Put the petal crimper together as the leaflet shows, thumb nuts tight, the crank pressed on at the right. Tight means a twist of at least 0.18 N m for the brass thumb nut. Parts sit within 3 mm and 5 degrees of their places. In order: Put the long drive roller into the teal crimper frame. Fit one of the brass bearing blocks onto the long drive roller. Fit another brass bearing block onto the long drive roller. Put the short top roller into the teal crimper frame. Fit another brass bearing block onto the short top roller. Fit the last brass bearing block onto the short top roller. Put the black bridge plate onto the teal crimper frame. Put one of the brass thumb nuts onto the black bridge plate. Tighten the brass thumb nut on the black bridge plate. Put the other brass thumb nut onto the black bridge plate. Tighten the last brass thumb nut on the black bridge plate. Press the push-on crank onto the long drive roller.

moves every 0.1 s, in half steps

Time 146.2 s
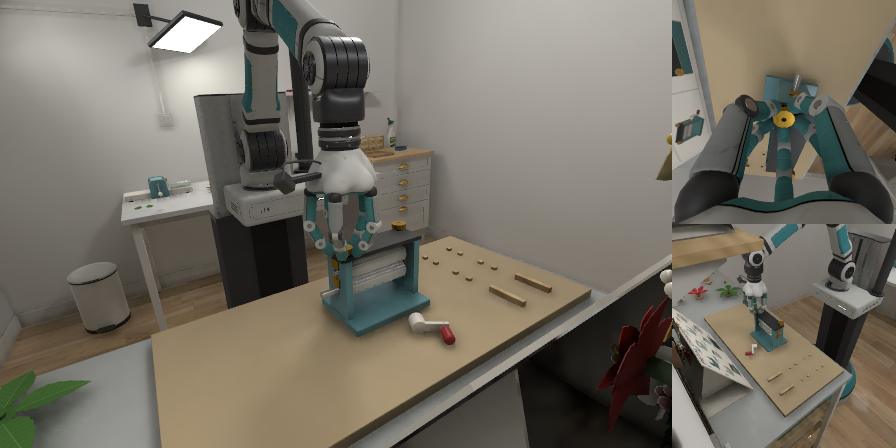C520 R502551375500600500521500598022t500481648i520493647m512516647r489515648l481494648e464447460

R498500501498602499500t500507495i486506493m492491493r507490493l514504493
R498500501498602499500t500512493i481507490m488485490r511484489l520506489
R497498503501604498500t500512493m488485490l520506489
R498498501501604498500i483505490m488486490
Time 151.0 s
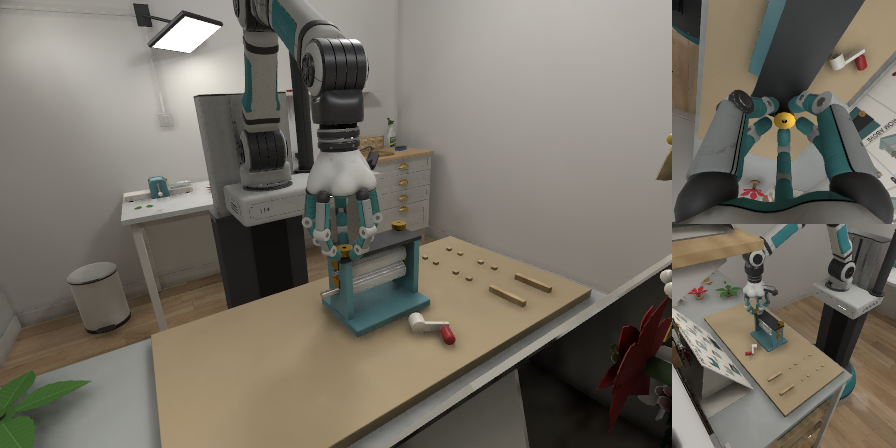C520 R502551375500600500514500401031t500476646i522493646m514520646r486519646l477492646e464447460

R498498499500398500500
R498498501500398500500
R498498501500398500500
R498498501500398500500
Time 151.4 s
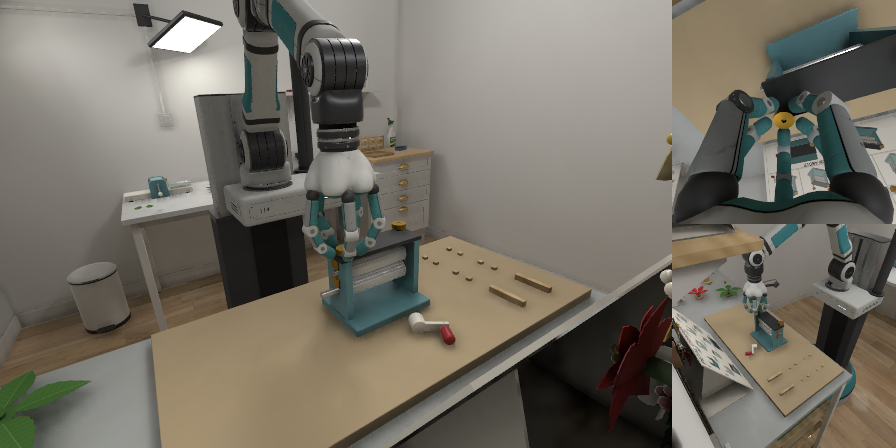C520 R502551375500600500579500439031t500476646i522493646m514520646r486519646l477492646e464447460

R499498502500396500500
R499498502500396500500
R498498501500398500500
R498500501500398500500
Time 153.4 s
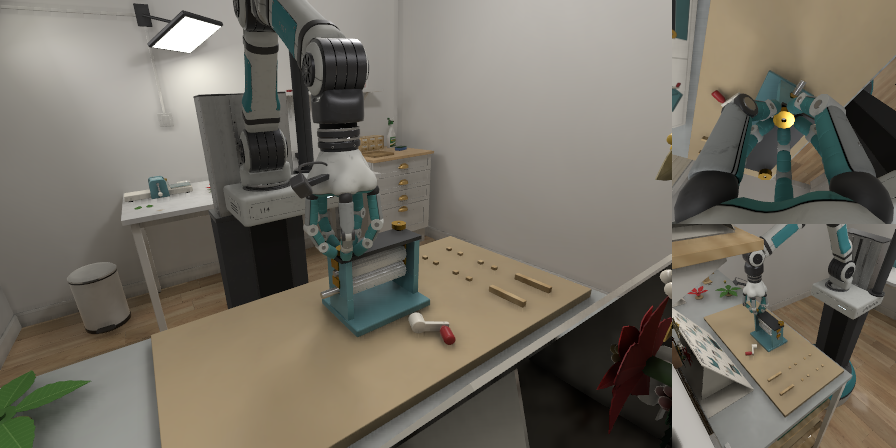C520 R502551375500600499494501600024t500481647i519493647m512517646r488516646l480494647e464447460

R498498501500588500500t500499500i501500500l501500500
R498500501501602498500t500501500i499500500m500499500r500499500l502500500
R498500501501604498500t500506497i492502496m496494496r504494496l508502496
R498500501500604500500t500513494i485505492m491490492r507489492l515504492
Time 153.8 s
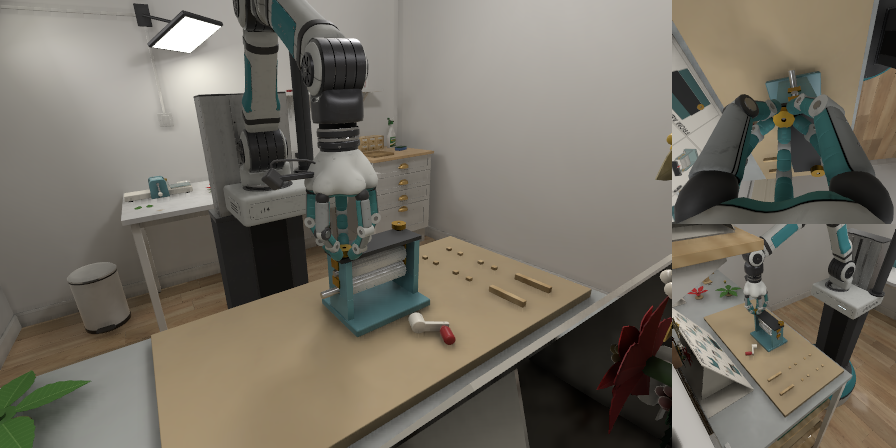C520 R502551375500600500565500576022t500481647i518494647m512515646r489515646l481495647e464447460

R498500501500602500500t500515491i482506489m488486489r510486489l519505488
R498498501500602500500t500514492r510486490
R498498501500602500500i483505491m489487491
R499496502500602500500i484504491l518505490
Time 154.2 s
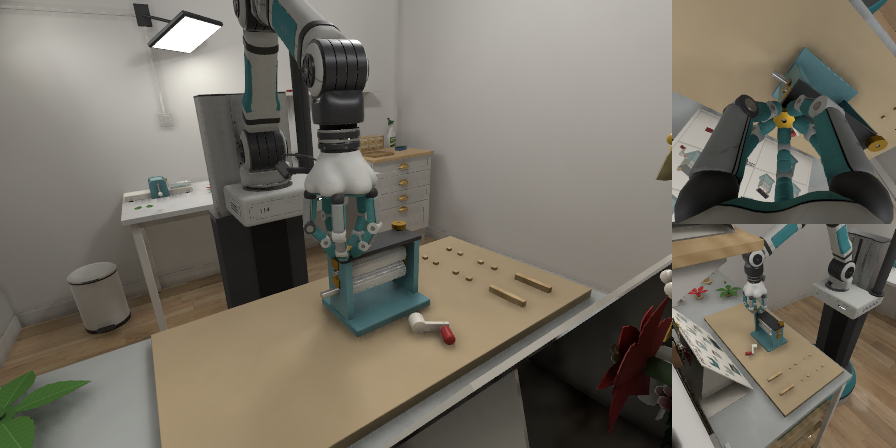C520 R502552375500600500600500510020t500482646i517495646m511514646r490515646l482495646e464447460

R499496502501604498500
R498498501501604498500
R498498501500602500500
R499498502500602500500
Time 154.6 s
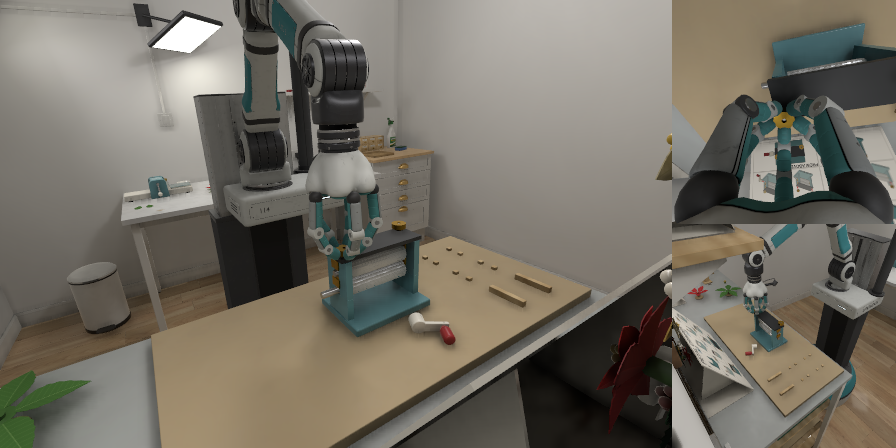C520 R502552375500600500583500445020t500482646i517495646m511515646r490515646l482495646e464447460

R499498502500602500500
R498498501500604500500i483503491m488487490
R498498501500604500500
R498498501501602498500
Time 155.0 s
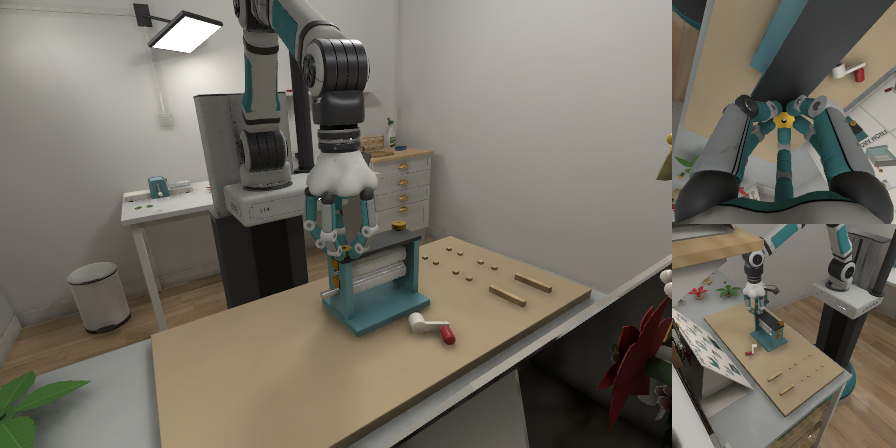C520 R502552375500600500520500402020t500482646i517495646m511515646r490515646l482495646e464447460

R498498501501602498500
R498498501500602500500
R499498502500602500500
R499498502500604500500
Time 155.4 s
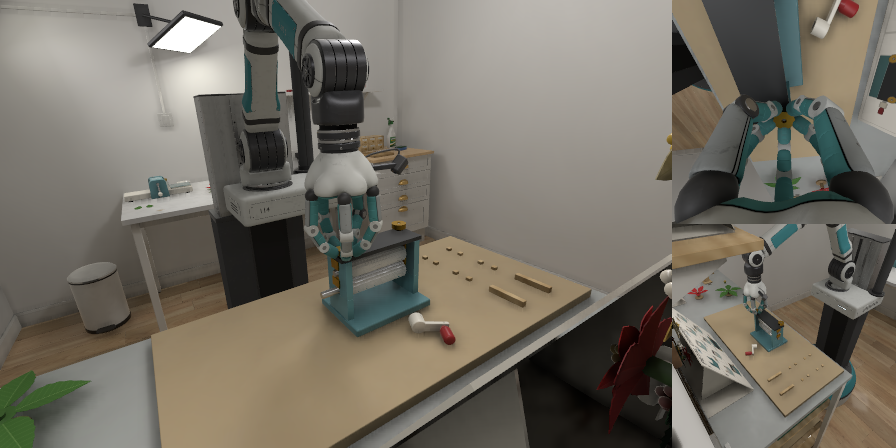C520 R502552375500600500438500421020t500482646i517495646m511515646r490515646l482495646e464447460

R498498501500604500500
R498498501500602500500i483502491m487488490l518504490
R498498501498602499500
R498498501498604499500
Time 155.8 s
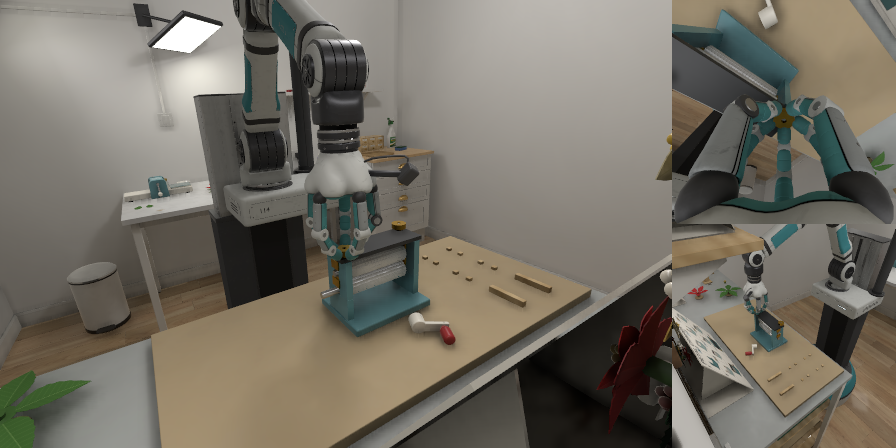C520 R502552375500600500403500477020t500482646i517495646m511515646r490515646l482495646e464447460

R498498501500604500500
R498498501500602500500
R498498501500602500500
R498498501500602500500
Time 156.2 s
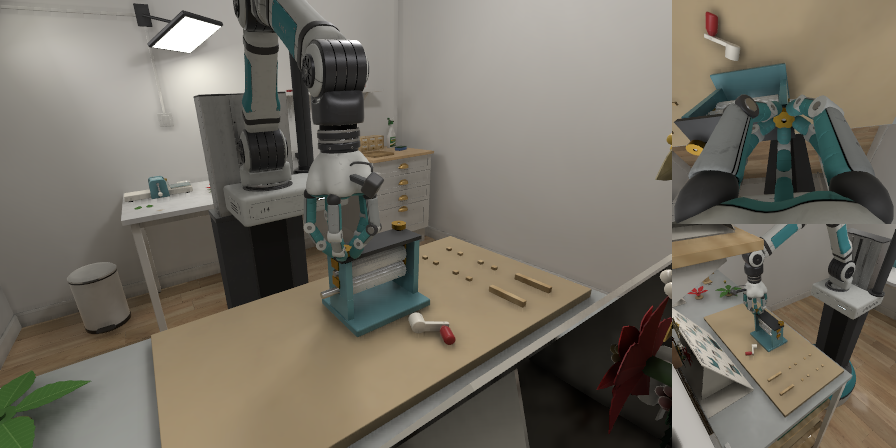C520 R502552375500600500420500560020t500482646i517495646m511515646r490514646l482495646e464447460

R498498501500584500500
R498498501500544500500
hold
hold
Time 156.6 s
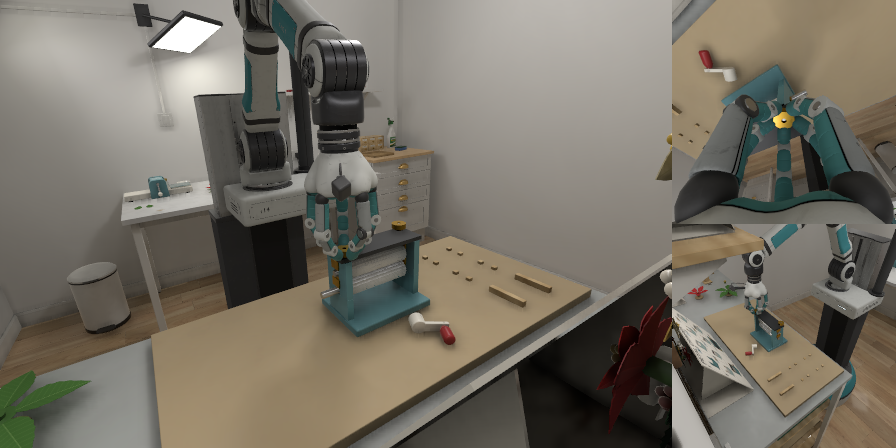C520 R502552375500600500441500581020t500482646i517495646m511515646r490514646l482495646e464447460

R499496504500496500500t500511495i486501493m489490493r508489493l515504492
R499496504500492500500t500504498i495500497m496496497r503496497l506502497
R499496504500488500500t500500499i500500499m500501500r500501500l499500500
R499498504500480500500t500500499i501500500r500501500
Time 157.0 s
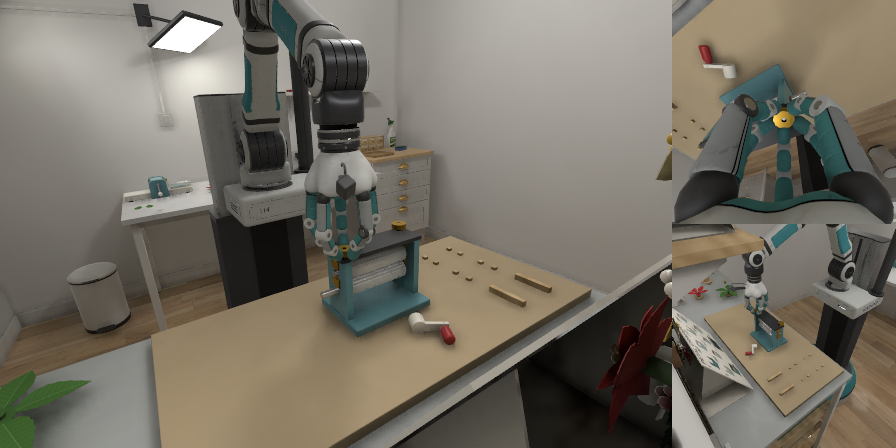C520 R502552375500600500437500577022t500481647i519494646m512515646r489515646l481494647e464447460

R498498501500446500500t500500499m500501500r500501500l499500500
R498498501500412500500t500499500i500499500m500501500r500501500
R499498502500398500500t500498500i501498500m502502500r498502500l498499500
R499498502500396500500t500497500i502498500r498503500l497499500
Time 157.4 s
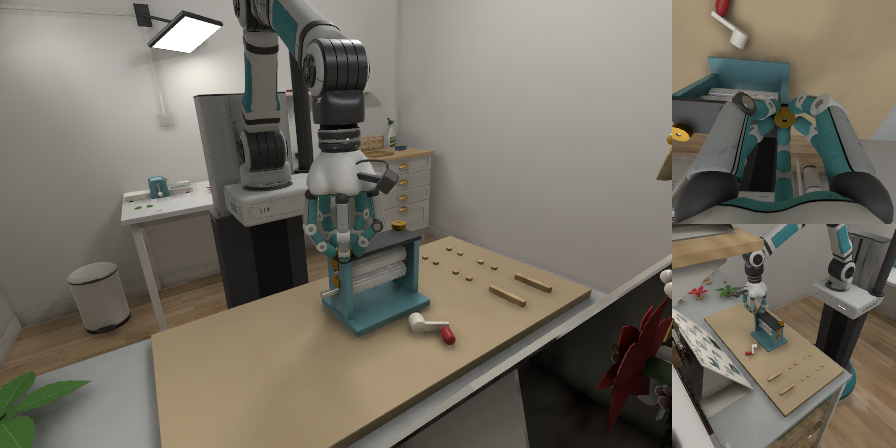C520 R502552375500600500403500522026t500479647i521494647m512517646r488517646l480494647e464447460

R498498501500398500500i502498499
R498498501500398500500i501499500r500501500
R498498499500398500500
R498498499500398500500r500501500
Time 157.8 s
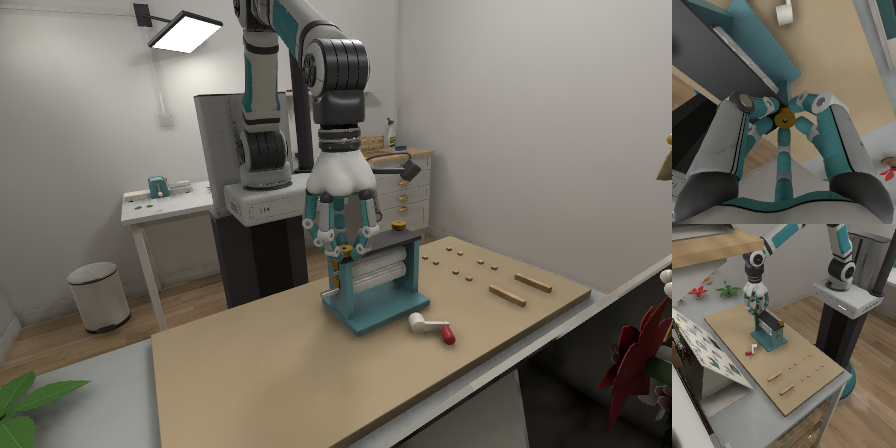C520 R502551375500600499410499456029t500477647i522492646m514518646r487518646l478493647e464447460

R498498501500396500500m500501500
R498498501500396500500t500499500i501500500r499501501
R498498501500398500500
R498498501502398501500
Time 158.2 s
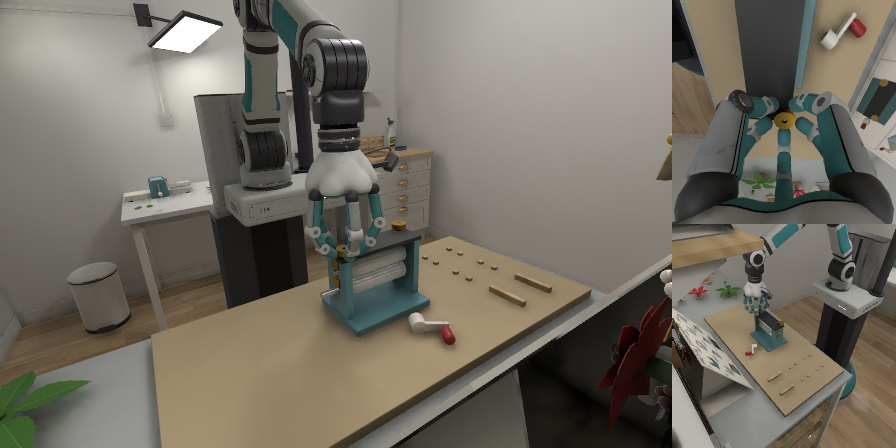C520 R502551375500600499476499403031t500476647i523492647m514519646r486519647l478493647e464447461

R498498501502398501500
R498498499500398500500
R498500501500398500500
R498500501500396500500
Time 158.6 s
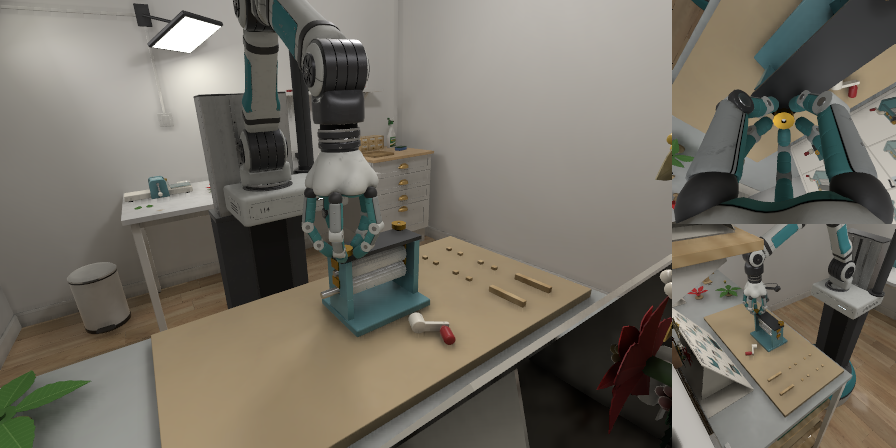C520 R502552375500600500551500414032t500476647i523492647m514519646r486519647l478493647e464447460

R498498501500396500500
R498498501500398500500
R498498501500398500500
R498498501500398500500
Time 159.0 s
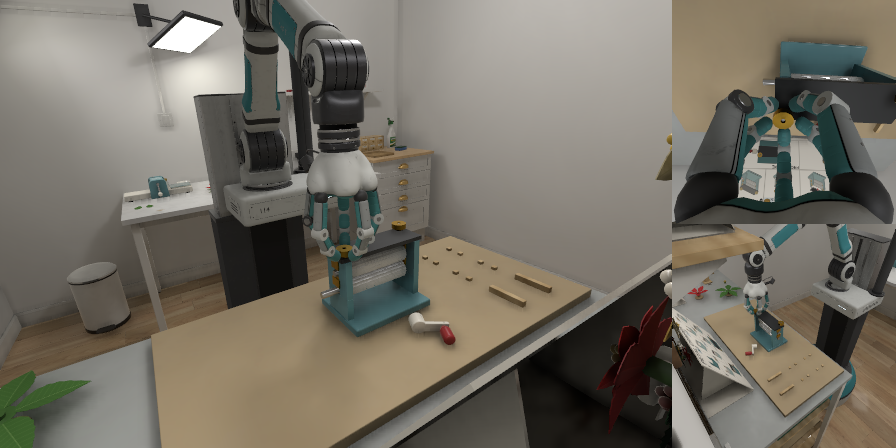C520 R502552375500600500597500474032t500476647i523492647m514519646r486519647l478493647e464447460

R498498499500398500500
R498498499500398500500
R498498501500396500500
R498498501500396500500
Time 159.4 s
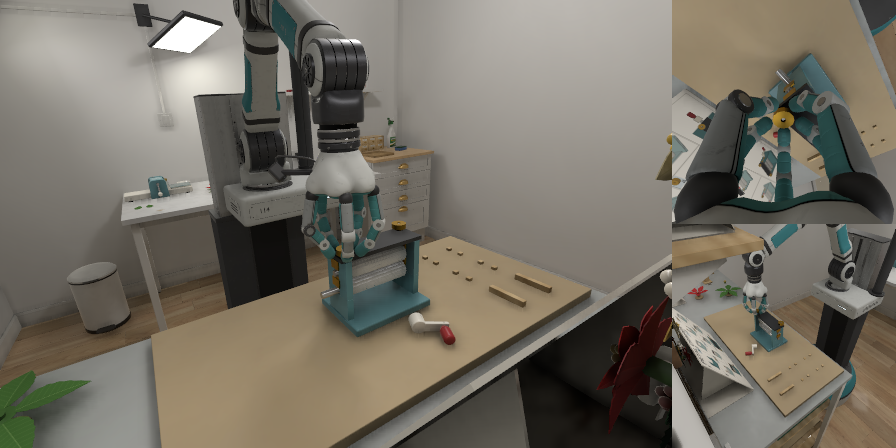C520 R502551375500600500587500550032t500476647i523492647m514519646r486519647l478493647e464447460

R498498501500398500500
R498498501500398500500
R498498501500398500500
R498498501500398500500
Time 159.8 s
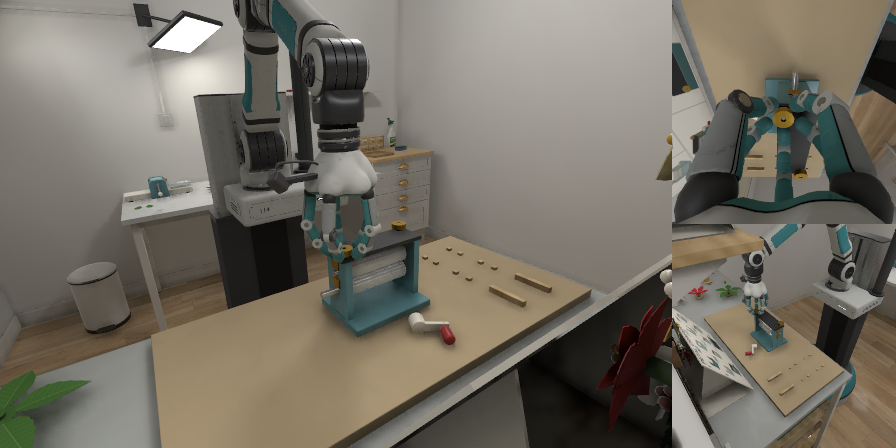C520 R502551375500600500537500593032t500476647i523492647m514519646r486519647l478493647e464447460

R498500501500398500500
R499500502500416500500
R499498502500456500500
hold
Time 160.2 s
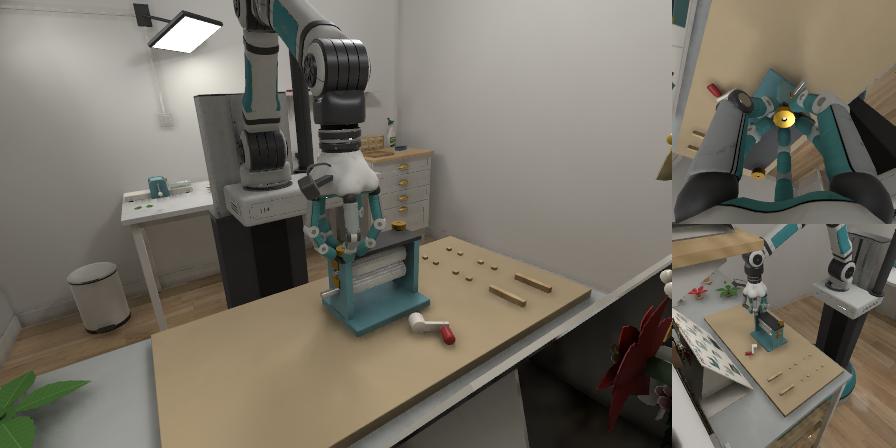C520 R502551375499600500479500598032t500476647i523492647m514519646r486519647l478493647e464447460

hold
hold
R496498501499504498500t500503500i497501500m499498500r502497500l503501500
R496498499499506498500t500505500i495502500m498496500r503495500l505501500
R496498499500510500500t500505500r503495500
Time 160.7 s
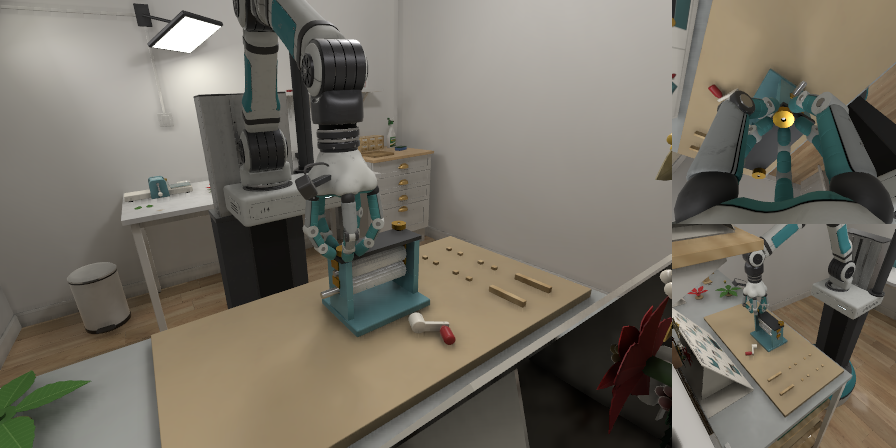C520 R502551375500600500481500598029t500477647i522493647m513518646r487518647l479493647e464447460

R498498499500522500500t500505500i495502500m497496500r503495500l505502500
R498500501500554500500t500505500i495502500m497496500r501499499l501500499
R498500501500588500500t500502499i496501498m498498499r503496498l504501498
R498500501500602500500t500507496i490503494m494492495r507490494l511502494
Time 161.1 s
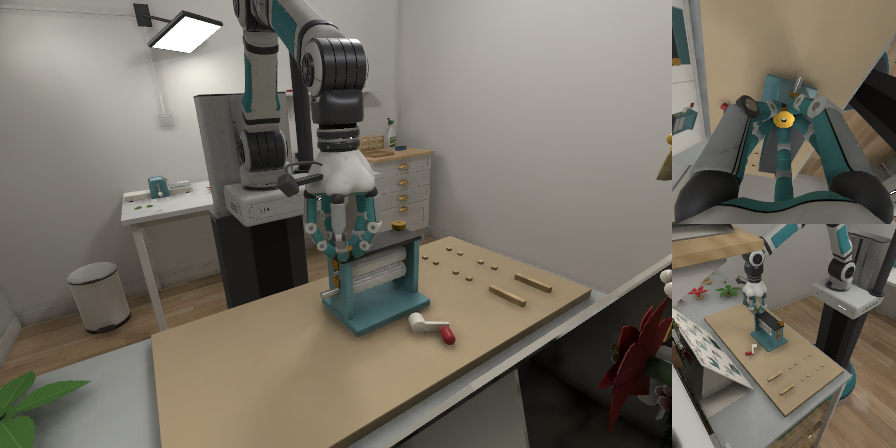C520 R502551375500600500511500599022t500481648i518494648m512515647r488516648l480494647e464447460

R498500501500602500500t500511493i484505490m490487490r511485490l518505490
R498498501500602500500t500513493i482506489m489486489r512484489l520505489
R498498501500604500500t500512493
R498498501500604500500
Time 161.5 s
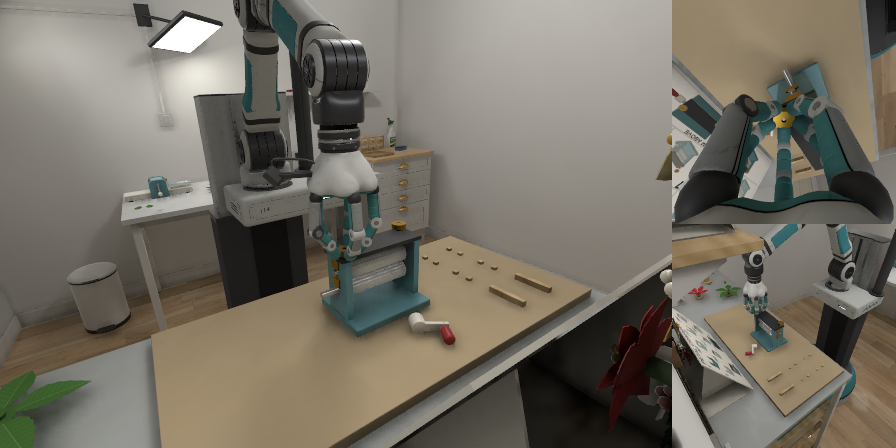C520 R502552375500600500578500563020t500482646i517494646m511514646r490514647l482495646e464447460

R498498501501602498500m488488490
R498498501501602498500l518503490
R498498501500604500500
R498498501500604500500
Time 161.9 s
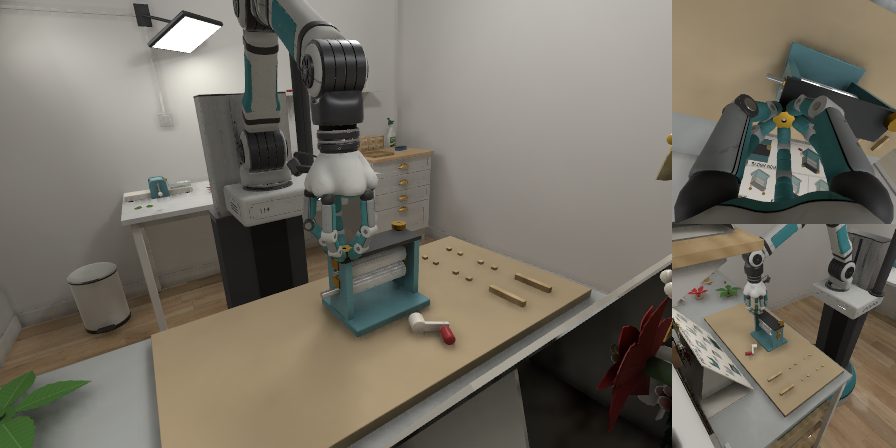C520 R502552375500600500598500480019t500482646i518495646m511514646r490514647l482495646e464447460

R498498501500602500500
R498498501500602500500
R498498501500602500500
R498498501501602498500
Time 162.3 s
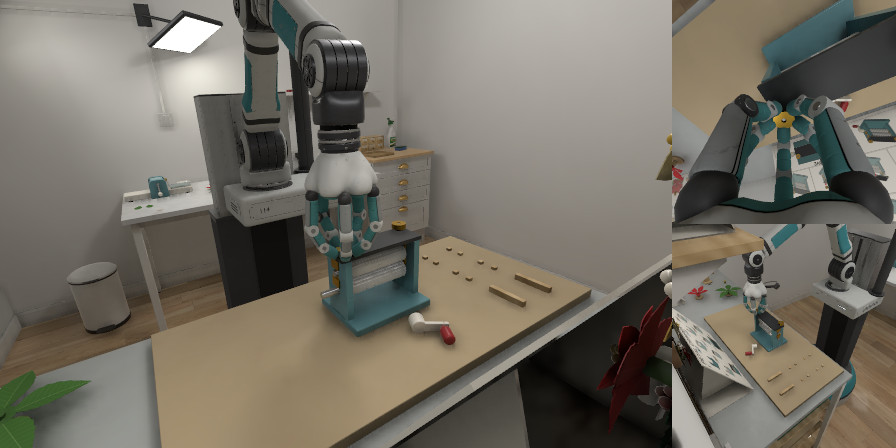C520 R502552375500600500557500418019t500482646i518495646m511514646r489514647l482495646e464447460

R498498501501604498500
R498498501500604500500
R498498501500602500500
R498498501500602500500
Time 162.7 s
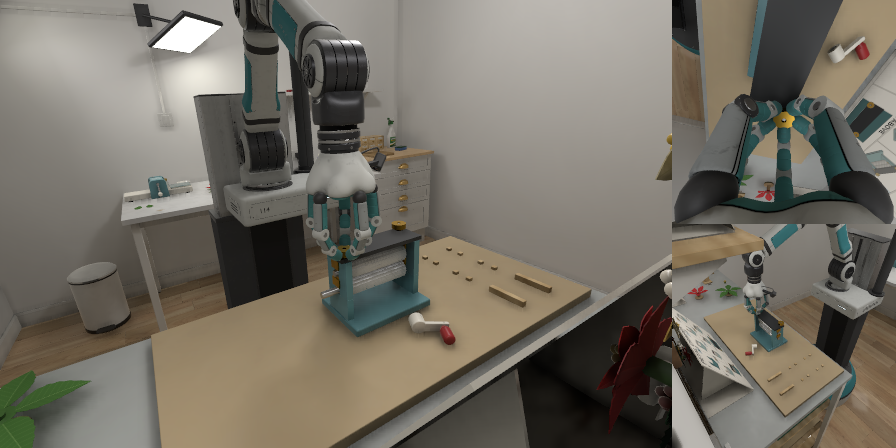C520 R502552375500600500492500400019t500482646i518495646m511514646r489514647l482495646e464447460

R498498501500604500500
R498498501500604500500
R498498501498602499500
R498498501498602499500i482504490m488488491l519503490
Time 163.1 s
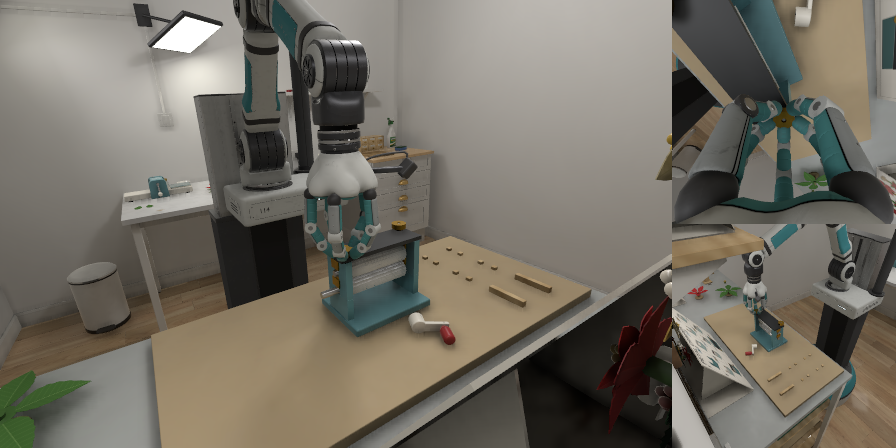C520 R502552375500600500424500435019t500482646i518495646m511514646r489514647l482495646e464447460

R498498501501602498500
R498498501501604498500
R498498501500604500500
R498498501500602500500
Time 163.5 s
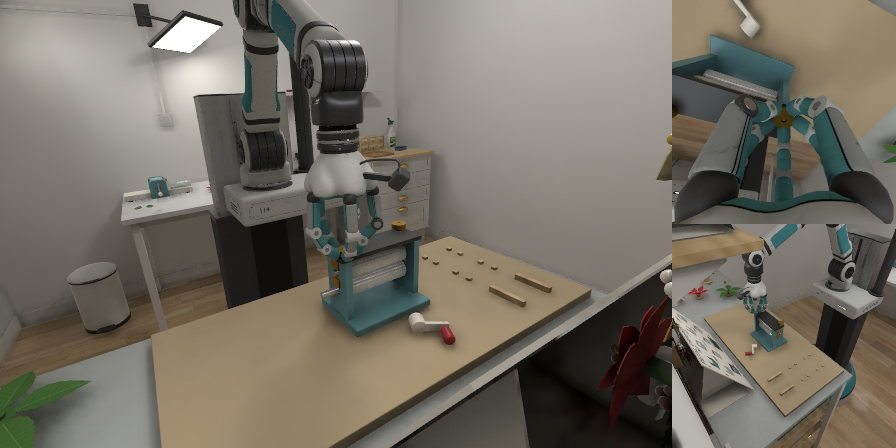C520 R502552375500600500401500516019t500482646i517494646m511514646r490514647l482495646e464447460

R498498501500602500500
R498498501500602500500
R498498501500584500500
R498498501500544500500
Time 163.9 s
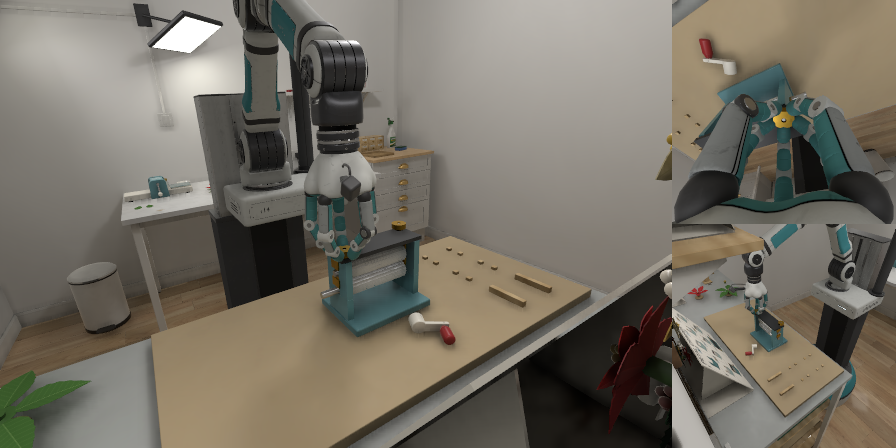C520 R502552375500600500436500577019t500482646i517494646m511514646r489514647l482495647e464447460

hold
hold
R498498501499496502500t500510495i485503492m490491493r509488492l515502492
R498498501499492502500t500504498i494501497m496496497r504495497l506501497
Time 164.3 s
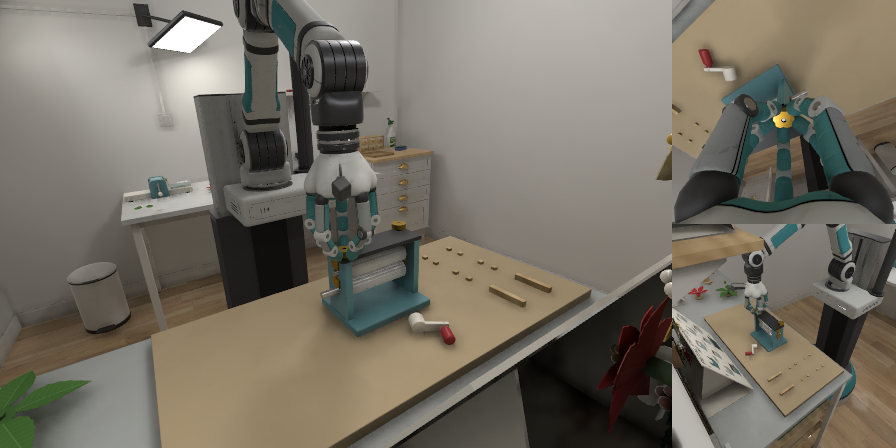C520 R502552375500600500440500580019t500482646i517494646m511514646r489514647l482495647e464447460

R499498502500488500500t500499500i501500500m501500500r500501500l499500500
R499498502499480498500m501500500
R498498501500448500500t500499500m501500500r500501500l499500500
R498498501500412500500i500499500m500500499
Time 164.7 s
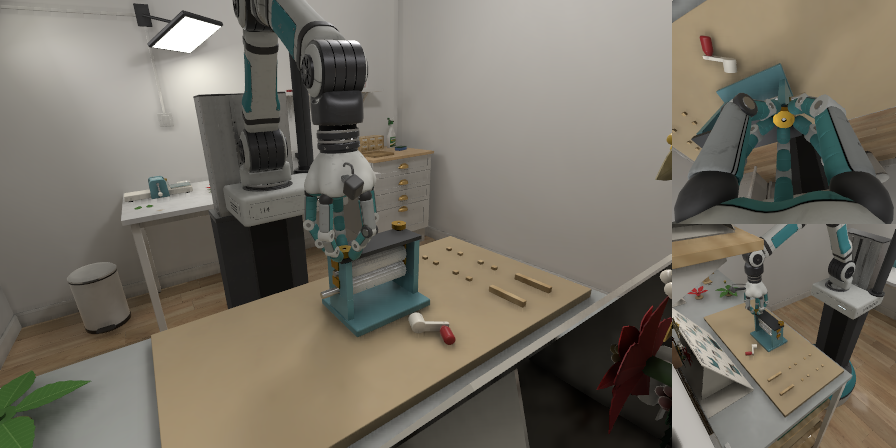C520 R502552375500600500424500565023t500480647i520495647m512515646r488515647l481494647e464447460

R499498502500398500500t500498499i502498499m501502499r499502499l498499499
R498498501500398500500t500497499i503498499m502503499r499503499l497499499
R498498501500398500500t500497499i502499499l497499500
R498498499500396500500t500499500m502501500
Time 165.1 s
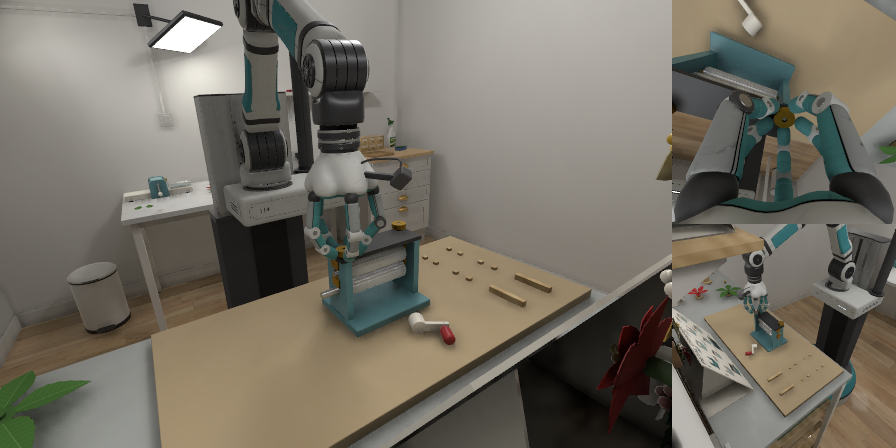C520 R502552375500600500400500503028t500478646i522493646m513518645r487517646l479493646e464447460

R498498501500396500500i501500501m500501501r499502501
R498500501500398500500t500500501m500501501r499501500
R498500501500398500500
R498498499500398500500
